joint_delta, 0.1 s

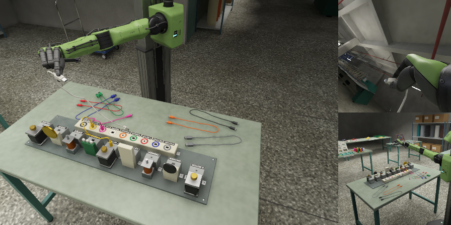R joints 18 92 29 43 81, 409 -833 465, 87 -36 -33, 34 -5 94, 2, tips 14 34 125, 16 57 126, 6 46 62, -10 43 56. Torso joints 631. Base. Camera 1052 -982 796, -54 53 -66, 70 71 -1

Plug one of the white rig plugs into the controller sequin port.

R495496546375464498t504523492i504478491m500500500r500500500 B500500500
